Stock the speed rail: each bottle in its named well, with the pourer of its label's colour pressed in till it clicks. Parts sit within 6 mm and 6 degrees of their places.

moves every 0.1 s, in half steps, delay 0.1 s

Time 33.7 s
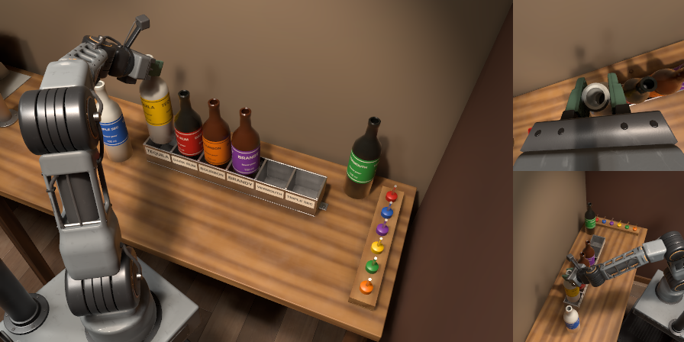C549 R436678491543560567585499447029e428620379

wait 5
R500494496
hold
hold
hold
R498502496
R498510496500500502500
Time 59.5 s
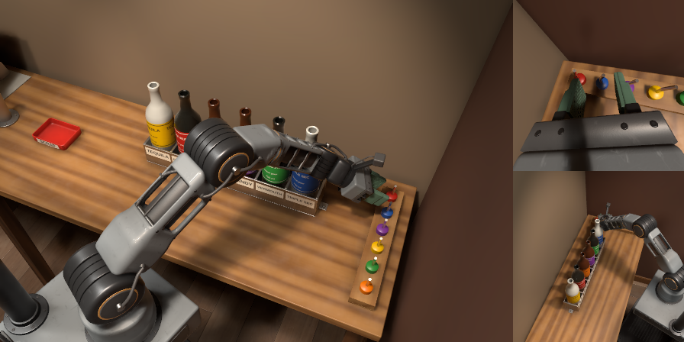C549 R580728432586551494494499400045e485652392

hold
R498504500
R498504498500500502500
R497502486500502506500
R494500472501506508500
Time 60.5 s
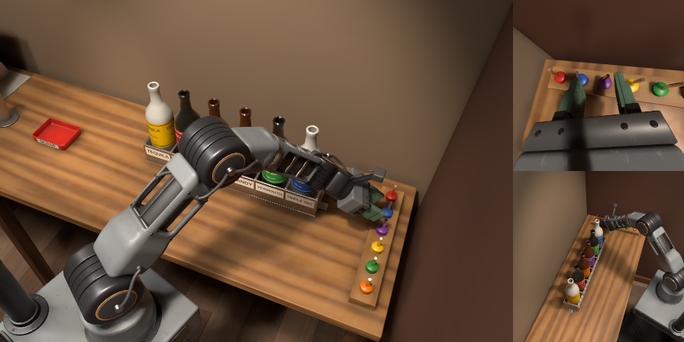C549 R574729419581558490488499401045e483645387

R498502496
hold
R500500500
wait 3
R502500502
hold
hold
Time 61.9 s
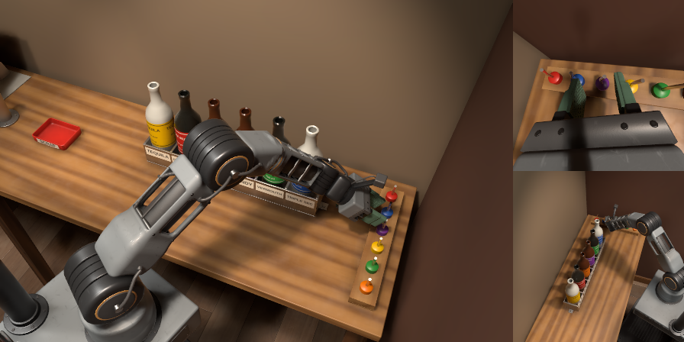C549 R579736419582557490488499401045e486650388

R532554494
R526544496502500500492
R518530499
R512518499500500500471
R506510500
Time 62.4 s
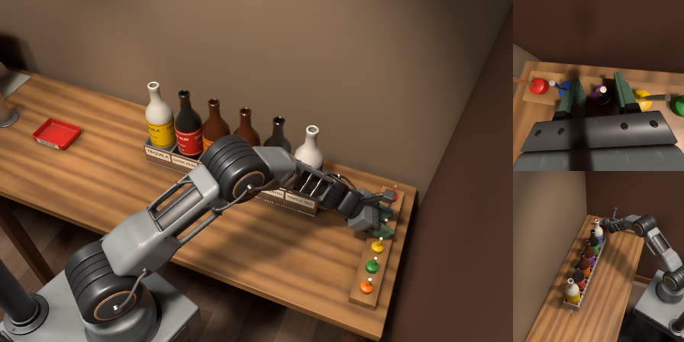C549 R585745418582557490488500401042e492659389

hold
hold
R500500500
hold
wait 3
R500486500
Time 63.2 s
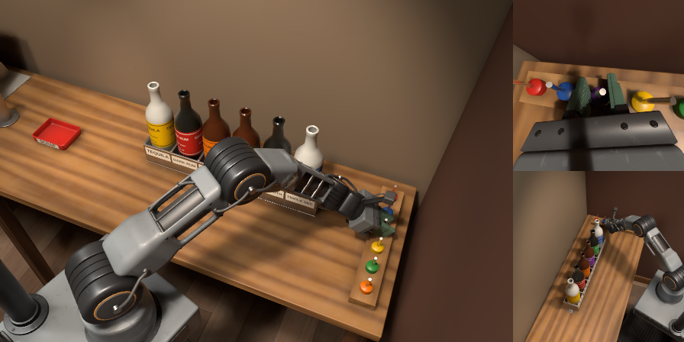C549 R585745418582557490488500401027e492660389

R500470500
R496444500
R486424503
R467412508500498502500
R443412512500496502500
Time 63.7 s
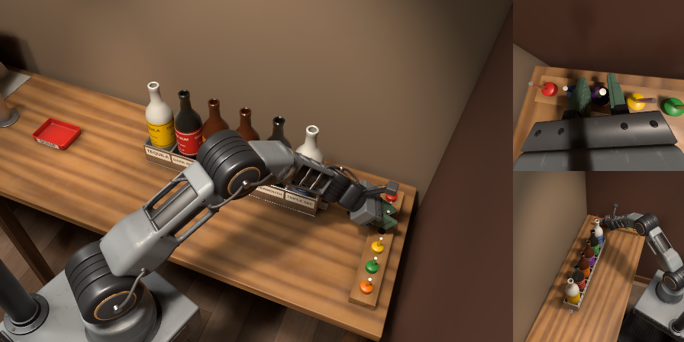C549 R583732418582557490488500401027e486648386

R427418515500494502500
R417426516498494502500
R411436516498492504500
R407440519498490504500
R405442521498488502500
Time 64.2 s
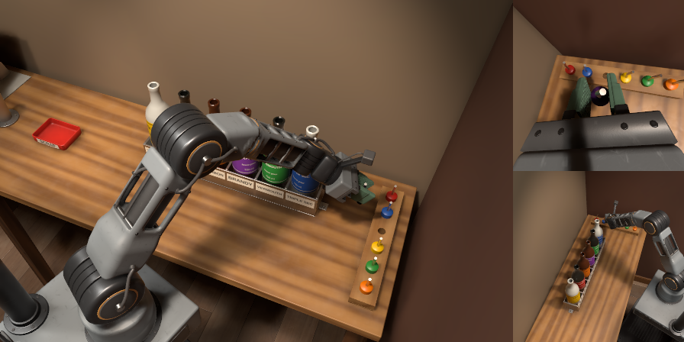C549 R561712422581559495495499400027e468630381

R406444525498486502500
R404446531500484502500
R404448535500482502500
R405452539500478500500
R405454543500474500500
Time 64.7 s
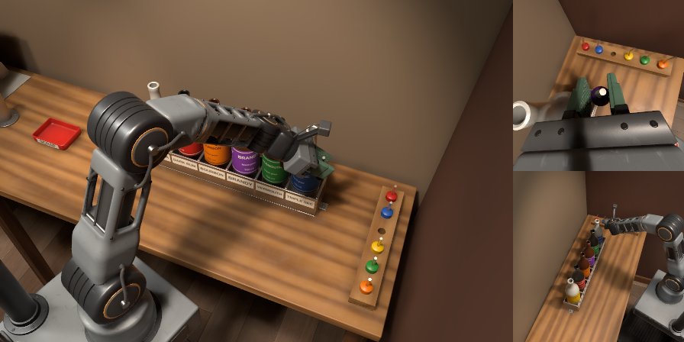C549 R536697429580560507509499400027e449619371

R407454551500470500500
R410456557500468500500
R410458561502466500500
R408460565502462500500
R408462565502460498500
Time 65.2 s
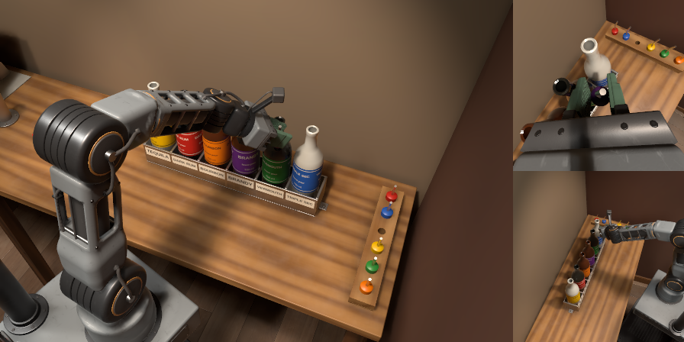C549 R511686442575559529537499407027e438616362

R412466564502462498500
R424472558502466500500
R439478550502472500500
R459486537502480500500
R476494524500488500500
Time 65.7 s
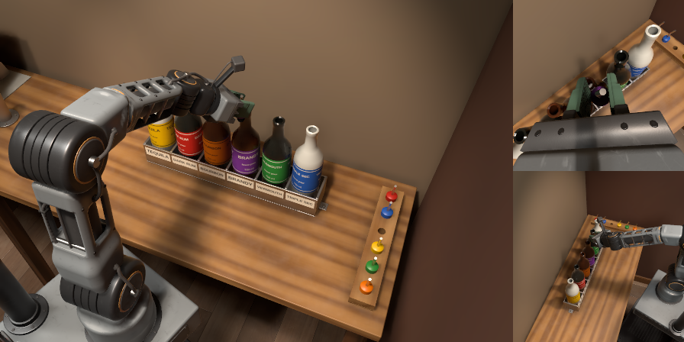C549 R491678457564558551563500422027e435615358

R489498511500494500500
R496500504
hold
hold
R513500509
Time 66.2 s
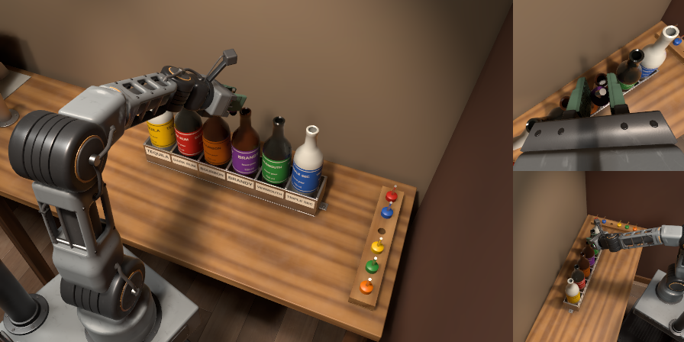C549 R489678459562558553566500425027e435615359

R523502520
R530506526
R528508524
R521508517
R513512509
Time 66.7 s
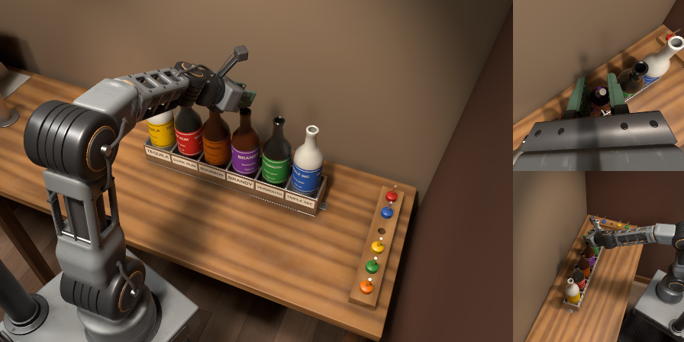C549 R495679464562558553565500424027e438616366

R504516504
R500520502
R500524500
R500528500
R500534500
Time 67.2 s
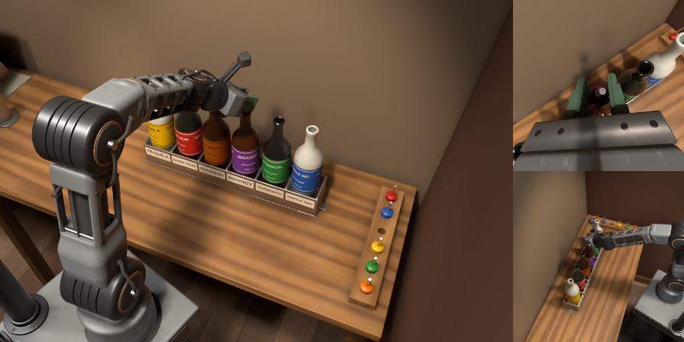C549 R496685465562558553566500425027e439617369

R500536500
R500540500
R502534502
R502516502
R502498502
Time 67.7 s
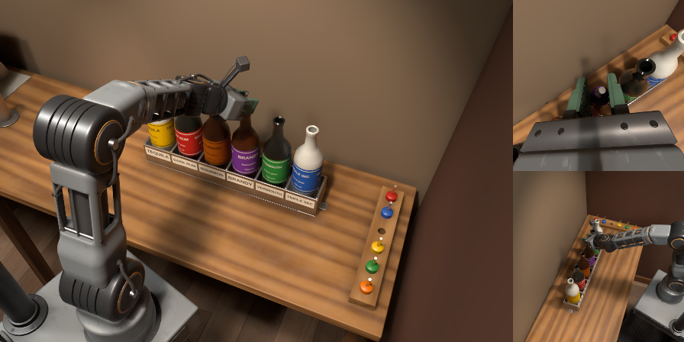C549 R496685465563556554566500424027e439617369

R500492500
hold
R500492500
hold
R500492498500498498518
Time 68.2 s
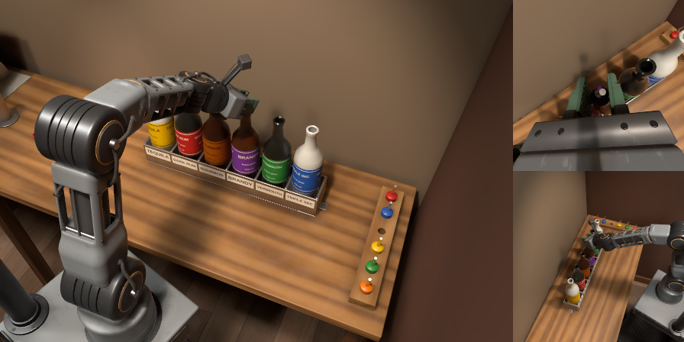C549 R496685465562558553566500424027e439617369

hold
R500496498502500500500
R498504500
hold
R498504498
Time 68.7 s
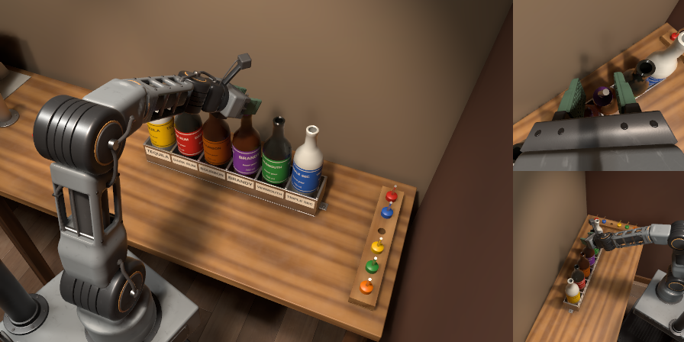C549 R496685465562557554566500425045e439617368

R496500494
R487496487
R476492478
R467492462498500500500
R466496450498502498500
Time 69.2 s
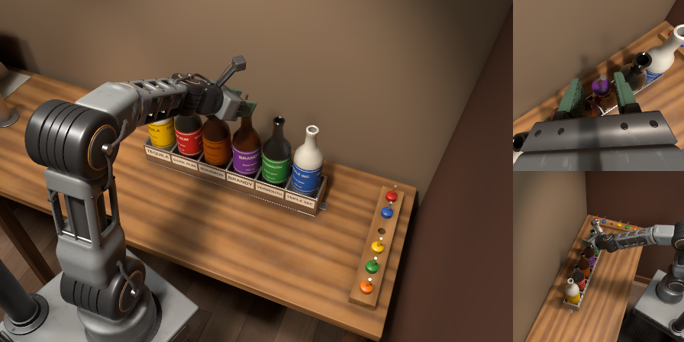C549 R490683459562557554566499425045e437616363

R490506441498508498500
R522518440498516500500
R556528442498524502500
R580530442500530500500
R590532445500532500500
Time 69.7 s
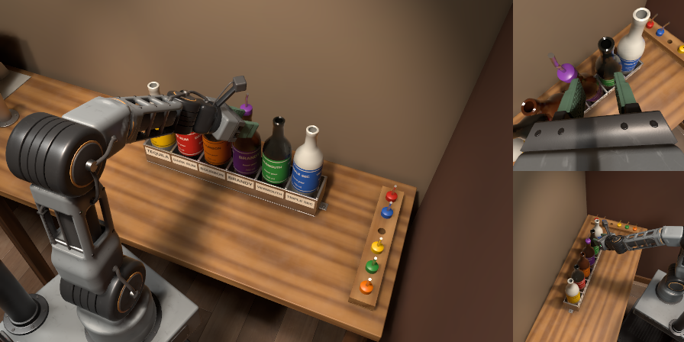C549 R500688445570557542553499415045e436615358

R595534449500530500500
R595536451500528498500
R595536453500526498500
R597536457502524498500
R597540461500522498500
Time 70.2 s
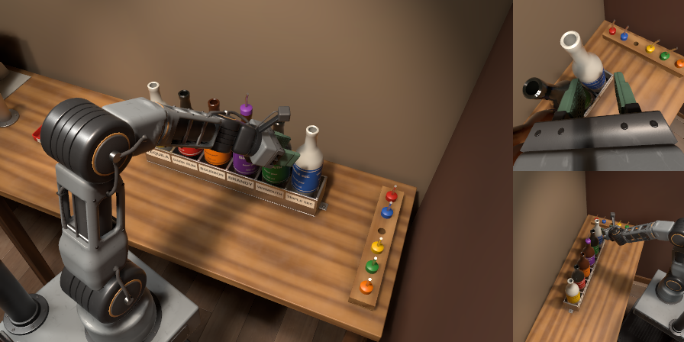C549 R525697432579557524530499405045e445618367

R598542469500518498500
R599542477500512498500
R599544483502508498500
R597546487502506498500
R598550491
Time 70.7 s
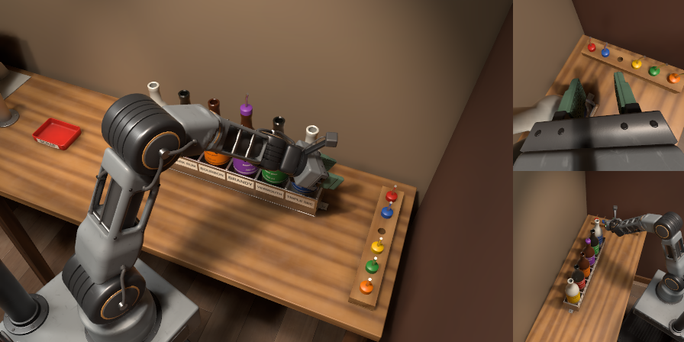C549 R551709427582556516519499402045e463626377

R596552495500500498500
R590556504500500496500
R585560512502500496500
R571556517502498496500
R557546516502498494500
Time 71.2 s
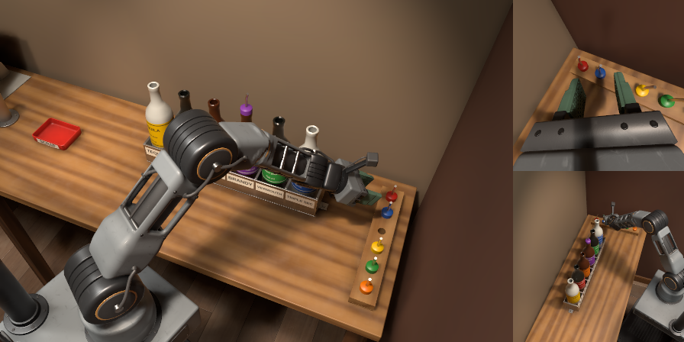C549 R574724428583554516519499402045e481641384

R537530513
R523520510
R511508507502498498500
hold
hold
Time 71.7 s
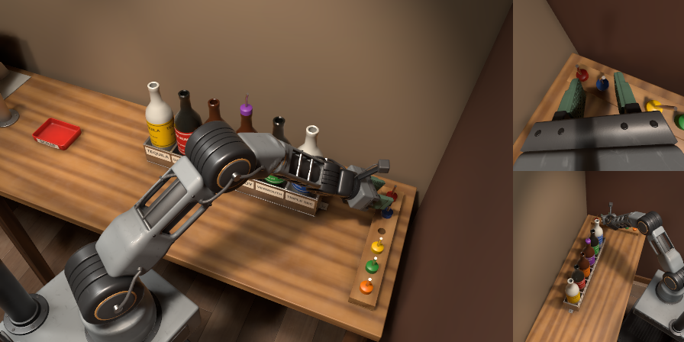C549 R580728430584551517520500402045e486647386

R500500500
R502502500
R508514501
R516528505
R527546506
R532556506
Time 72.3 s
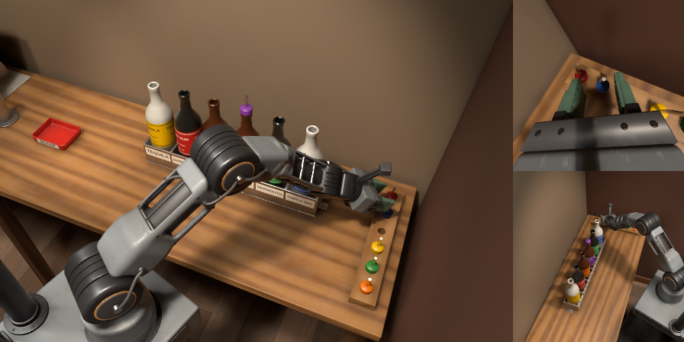C549 R584736432584551517520500402045e489653387

R530554506
R527544506500502500492
R518530505
R510520501500500500471
R504510500
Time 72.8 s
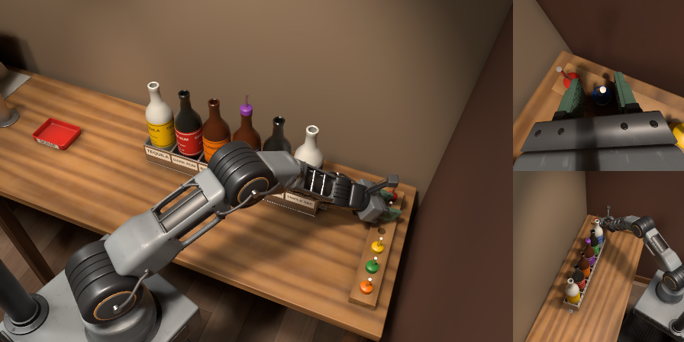C549 R590745433584551517519500402043e494664389

R502504502
hold
hold
R500500500
hold
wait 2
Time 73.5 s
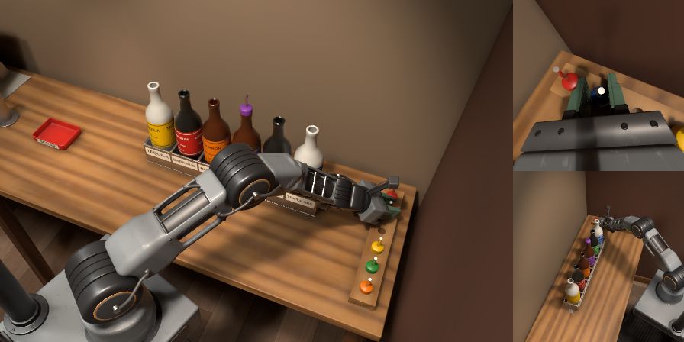C549 R590745433584551517520500402027e494664390

R500488500
R500472500
R496448500
R490428499
R476414500
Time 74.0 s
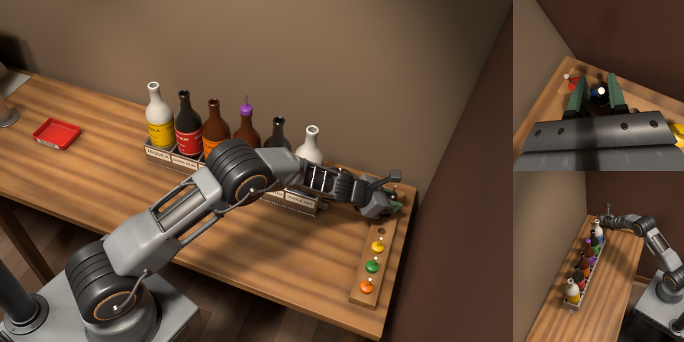C549 R588733433584551517520500402027e491657388

R460410499498498502500
R446412498498498504500
R438416496498498504500
R432422497498496502500
R428424497498494502500
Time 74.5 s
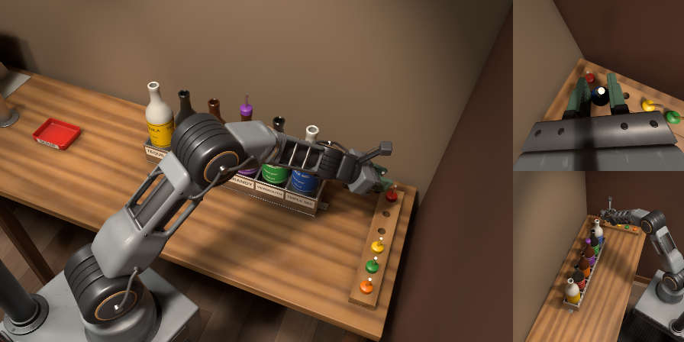C549 R574712432583553518522499402027e477637382

R424428499498494502500
R422430502498494500500
R420432506500492500500
R418432510502492500500
R419434516500490498500
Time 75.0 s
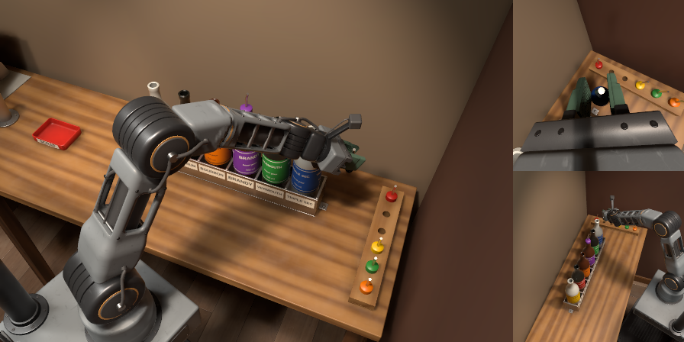C549 R553693432581553523528499404027e459623373

R419438522500488496500
R420442528500486498500
R420446532500484498500
R433462539502482498500
R449476542502484500500
